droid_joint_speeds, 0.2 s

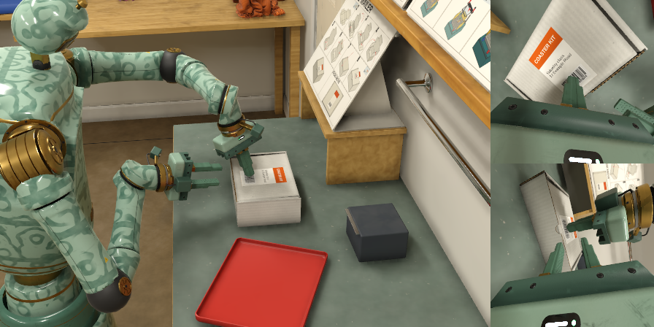R joints 32 18 -67 128 -14 -88 -2, 468 0 107, 95 24 -20, 21 -4 98, 33. L joints 94 17 -86 92 101 -105 44, 557 30 91, 27 -3 -96, -87 -44 -23, 0. Torso joints 246. Base. Camera 350 -1390 933, 12 86 -50, 99 -15 -3

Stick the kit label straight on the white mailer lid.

[0.00, 0.00, 0.00, 0.00, 0.00, -0.01, 0.00, 0.70, -0.06, 0.04, -0.04, 0.11, -0.08, 0.03, 0.07, 1.00, 0.000, 0.000, 0.000, 0.00]
